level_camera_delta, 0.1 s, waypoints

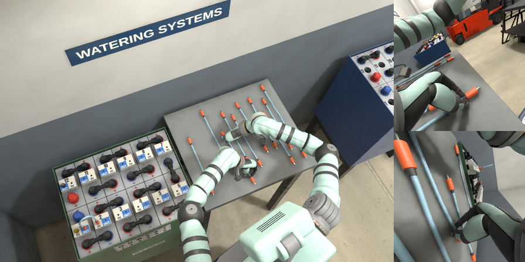R 159 1532 724, -26 89 38, -87 -5 -49, 0, tips 12 31 104, 14 47 106, 5 37 59. L 257 1532 548, 13 95 -28, -88 -2 -47, 0, tips 13 -30 104, 13 -48 105, 5 -37 58. Base. Camera 2394, 2 90 44, 100 -2 0

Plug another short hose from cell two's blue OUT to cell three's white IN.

R502498502500500499501t502519492i503478490m500500499 L499503500500500500500t500498500i500501500m500500501 B500499500
